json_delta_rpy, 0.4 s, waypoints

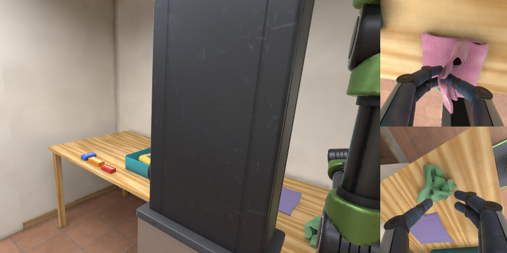R 476 -230 203, 17 0 -98, -92 34 -16, 38, tips 0 -28 146, 12 27 147, -12 27 147. L 384 139 71, 0 7 -100, 0 -100 -7, 0, tips 0 7 141, 12 -9 144, -12 -10 144. Base. Camera -430 -157 636, 81 54 -23, 56 -82 6

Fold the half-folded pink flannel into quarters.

{"right": {"position": {"x": 0.0, "y": -0.2, "z": -0.2}, "thumb": {"thumb_x": 0.0, "thumb_y": 0.1, "thumb_z": 0.0}, "index": {"index_x": 0.0, "index_y": 0.1, "index_z": -0.1}, "middle": {"middle_x": 0.0, "middle_y": 0.1, "middle_z": -0.1}}, "left": {"position": {"x": 0.2, "y": 25.2, "z": -23.2}, "rotation": {"roll": 0.1, "pitch": -0.1, "yaw": 0.1}, "thumb": {"thumb_x": 0.0, "thumb_y": -19.7, "thumb_z": -11.3}, "index": {"index_x": 0.0, "index_y": 17.0, "index_z": -8.2}, "middle": {"middle_x": 0.0, "middle_y": 19.1, "middle_z": -9.2}}, "base": {"forward": 0.0, "left": 0.1, "turn_left": 0.0}}
